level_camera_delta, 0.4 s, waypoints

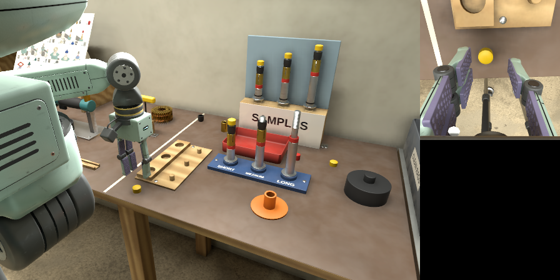R -185 407 624, 0 100 0, 89 0 -46, 42. Base. Camera 1236, 0 47 88, 100 1 0

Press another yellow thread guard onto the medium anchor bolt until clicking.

R491507498500496500500
